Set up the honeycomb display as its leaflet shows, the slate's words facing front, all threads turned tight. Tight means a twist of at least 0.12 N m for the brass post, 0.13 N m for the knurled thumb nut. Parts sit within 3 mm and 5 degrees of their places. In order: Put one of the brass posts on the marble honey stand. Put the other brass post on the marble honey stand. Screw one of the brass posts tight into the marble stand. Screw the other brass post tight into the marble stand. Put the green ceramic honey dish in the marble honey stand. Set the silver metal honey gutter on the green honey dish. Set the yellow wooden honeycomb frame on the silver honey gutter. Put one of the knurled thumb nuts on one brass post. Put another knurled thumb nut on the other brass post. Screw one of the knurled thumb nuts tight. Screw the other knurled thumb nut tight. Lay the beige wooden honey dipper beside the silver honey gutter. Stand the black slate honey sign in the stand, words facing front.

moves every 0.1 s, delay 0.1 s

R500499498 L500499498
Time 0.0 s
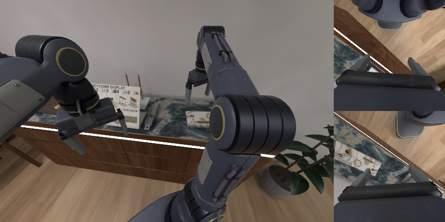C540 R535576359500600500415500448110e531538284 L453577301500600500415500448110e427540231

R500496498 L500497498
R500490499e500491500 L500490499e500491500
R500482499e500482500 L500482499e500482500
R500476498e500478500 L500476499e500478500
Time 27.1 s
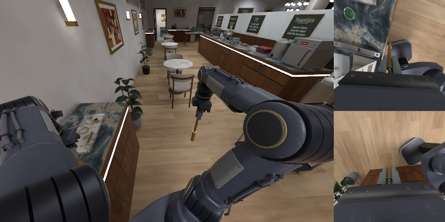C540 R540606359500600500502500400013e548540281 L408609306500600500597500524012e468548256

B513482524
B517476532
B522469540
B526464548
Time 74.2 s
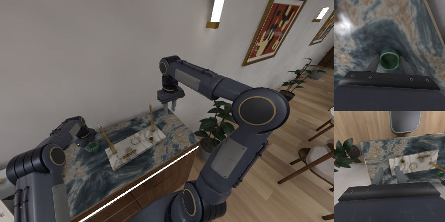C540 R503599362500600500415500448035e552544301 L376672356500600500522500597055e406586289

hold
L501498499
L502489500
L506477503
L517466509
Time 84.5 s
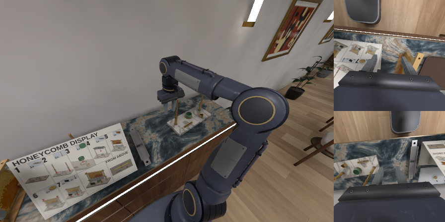C540 R503599363500600500415500448035e553544302 L358629261500600501415500447070e420541222

B500512500
hold
hold
hold
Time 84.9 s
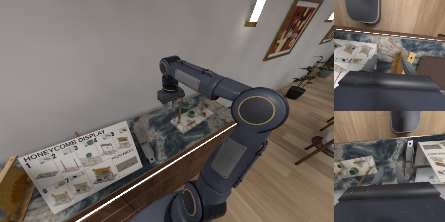C540 R503599363500600500415500448035e552544302 L358629261500600500415500447070e420541222

hold
hold
R494510495500500501540
R487522492499500501540
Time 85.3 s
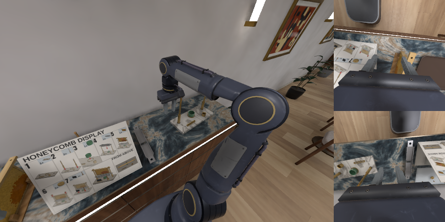C540 R503599362500600500415500448035e552544301 L357629261500600500415500447070e419541222

R478534488499500502540
R472542485499500502540
R469547483499501503537
R467550483498501503500
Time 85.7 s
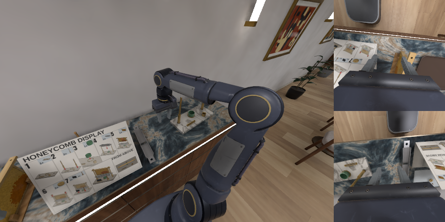C540 R496610359498600499415498448046e551545304 L357629261500600500415500447070e419541222

R467551484498500503500
R469551485499500503500
R471552486499500504500
R473553487499501504500
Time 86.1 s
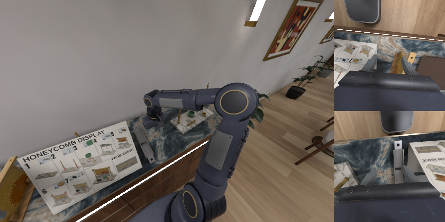C540 R480635352494600496414493449076e545548314 L357629261500600500415500447070e419541222

R478549489499501503500
R483544491499500503500
R490532495499500502500e488514520
R496521497
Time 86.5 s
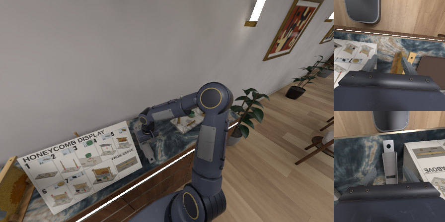C540 R470656347490599494414489449076e536554325 L358629261500600500415500447070e419541221

R499513499
R500506500
R501502500
R501501499
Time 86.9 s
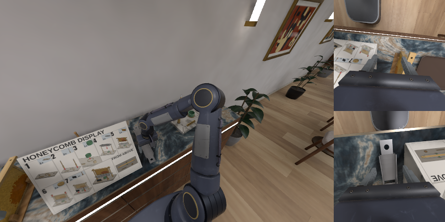C540 R469663346490599494414488450076e534557329 L358628261500600500415500447070e419541221

hold
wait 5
R501500500
R501500501
hold
